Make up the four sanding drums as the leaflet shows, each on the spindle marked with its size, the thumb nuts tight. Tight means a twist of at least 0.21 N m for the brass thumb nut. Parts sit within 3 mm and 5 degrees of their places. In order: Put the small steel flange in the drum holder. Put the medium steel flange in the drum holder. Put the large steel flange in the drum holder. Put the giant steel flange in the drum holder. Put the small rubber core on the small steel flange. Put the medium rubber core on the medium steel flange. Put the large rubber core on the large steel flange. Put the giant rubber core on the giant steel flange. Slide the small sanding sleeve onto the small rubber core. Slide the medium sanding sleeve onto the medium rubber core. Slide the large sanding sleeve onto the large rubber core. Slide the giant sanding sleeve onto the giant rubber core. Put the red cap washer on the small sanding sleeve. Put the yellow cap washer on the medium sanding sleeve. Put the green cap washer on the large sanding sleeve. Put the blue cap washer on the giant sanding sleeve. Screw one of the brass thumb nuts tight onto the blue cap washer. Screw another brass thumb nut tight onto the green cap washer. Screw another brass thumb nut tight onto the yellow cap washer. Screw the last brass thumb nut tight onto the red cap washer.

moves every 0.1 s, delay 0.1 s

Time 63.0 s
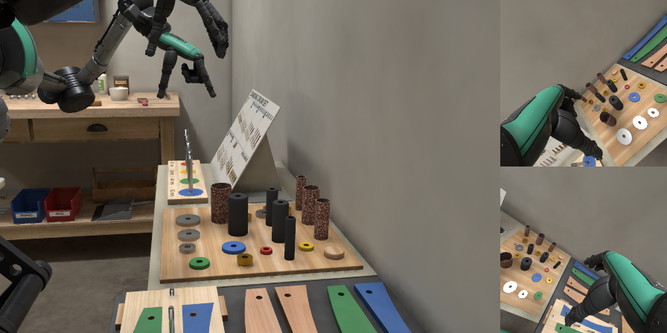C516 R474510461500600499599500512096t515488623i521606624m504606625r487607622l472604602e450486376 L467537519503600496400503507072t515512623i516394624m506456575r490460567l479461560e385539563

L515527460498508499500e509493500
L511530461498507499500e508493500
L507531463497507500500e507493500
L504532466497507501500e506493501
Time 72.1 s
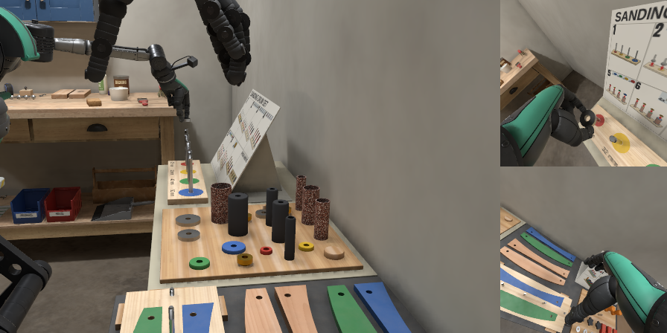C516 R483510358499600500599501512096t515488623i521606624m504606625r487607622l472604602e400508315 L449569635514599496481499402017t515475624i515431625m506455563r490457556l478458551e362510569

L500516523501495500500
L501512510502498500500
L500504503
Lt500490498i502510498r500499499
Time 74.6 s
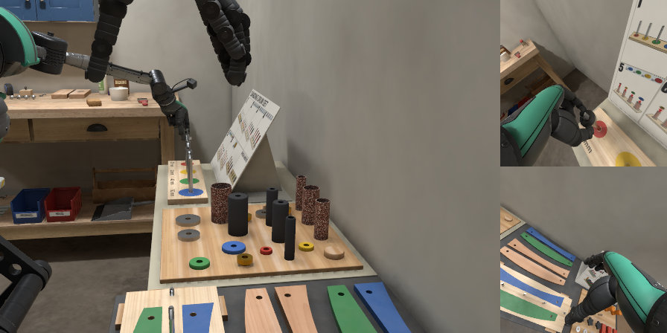C516 R483510358499600500599501512096t515488623i521606624m504606625r487607622l472604602e400508315 L447588644523597499488502401018t514476624i515431625m506455566r490458558l479459553e368517569

L499536500t501492499i501508498m500500499r499500500
L500533500500500498500t501491499i501509498m500500498r500500499l500499499
L501525500t501489498i501510498r500499498
L501517500t501494499i501506499
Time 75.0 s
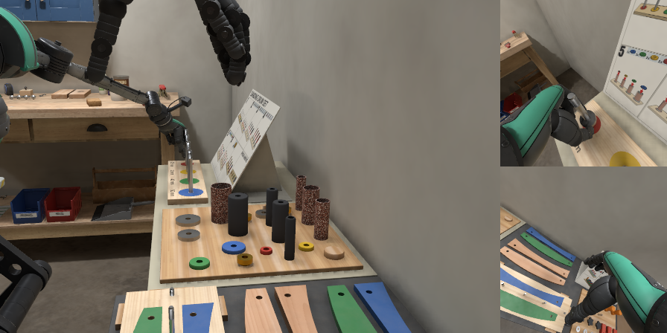C516 R483510358499600500599501512096t515488623i521606624m504606625r487607622l472604602e400508315 L447603644531595498488501401018t514476624i515431625m506455565r490458558l479459553e371522569

L500508500t500498500i500502500m500500501r500500501l500501500
Lt500501500i500499500l500501501
L500500500t500502500i500499500
Lt500502500i500498500
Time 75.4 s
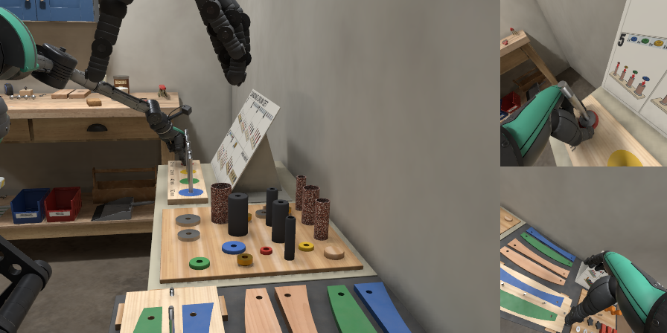C516 R483510358499600500599501512096t515488623i521606624m504606625r487607622l472604602e400508315 L447608644531595498488502401019t514477625i515430625m506455565r490458558l478459552e373525569

Lt500503500i500498500
hold
Lt500503500
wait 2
L500501501t501502500
hold
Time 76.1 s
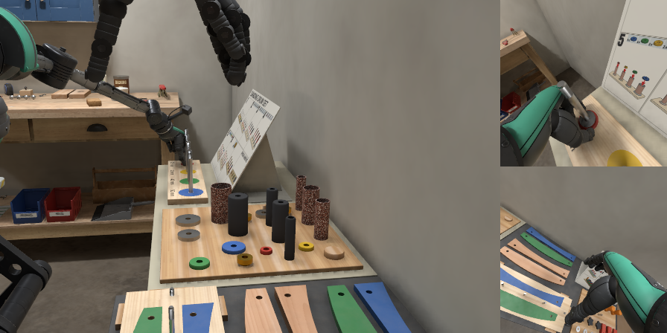C516 R483510358499600500599501512096t515488623i521606624m504606625r487607622l472604602e400508315 L447608644531595498488502401023t514480624i515427625m506455565r490458559l478459553e373525569

hold
hold
L500488500t500506500i500496500m500501503r500500502l501500502
L500474499m500501505r500502503l501502503
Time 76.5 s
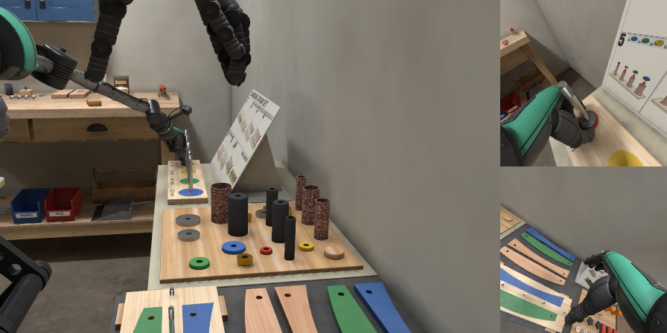C516 R483510357499600500599501512096t515488623i521606624m504606625r487607622l472604602e400508315 L447608644531595498488502401024t515481624i515427625m506455565r490458559l478459553e373525568

L499459500500503500500t500503500i500496500m500500506r500502504l501502503
L500451498500507500500m500500505r500500502l500502503
L501446495501510500500t500499500m500500504r500500502l500500502
L504446490501513501500t500499500r500500502l500500502
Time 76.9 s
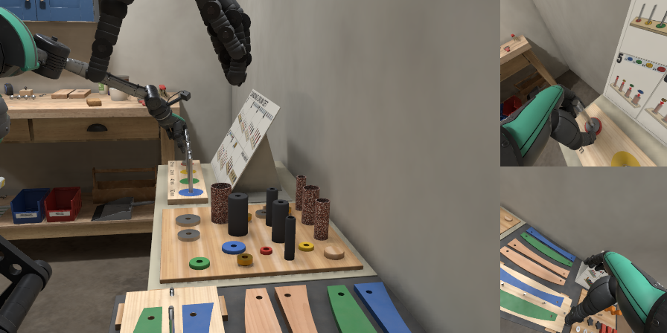C516 R483510358499600500599501512096t515488623i521606624m504606625r487607622l472604602e400508315 L447594644531595497484502401031t515485624i515423625m506456571r490459562l479461557e368517569

L507449482501515501500r500501503e481481499
L511453474501516501500m500500501r500500502l500500502
L516464464501517501500r500500502
L519475457501518502500r500500501
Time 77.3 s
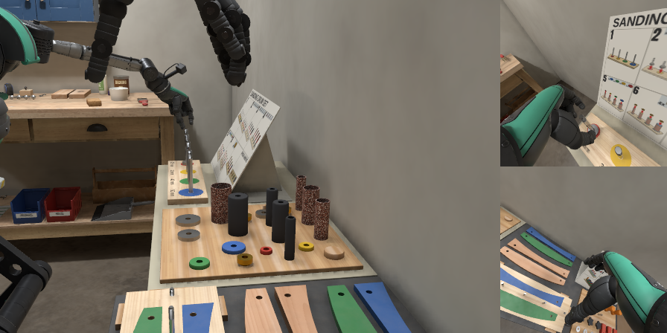C516 R483510358499600500599501512096t515488623i521606624m504606625r487607622l472604602e400509315 L450573637528596494465504407030t515484624i515423625m506456574r490460565l478462559e360509569

L522489452501519502500
L522499451501519501500
L523507451500519501500
L522509452501519501500
